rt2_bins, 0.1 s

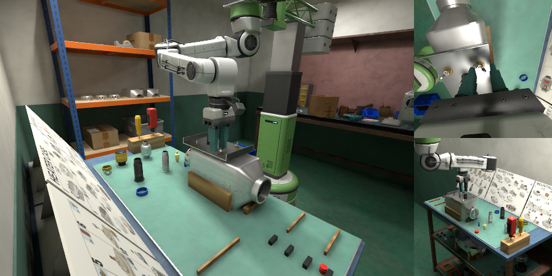R 712 221 193, 0 0 -100, 100 0 0, 32. Base. Camera 1144 631 407, -65 -70 -30, -74 68 2

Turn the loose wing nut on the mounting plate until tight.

0 129 135 128 128 128 128 169 128 128 128
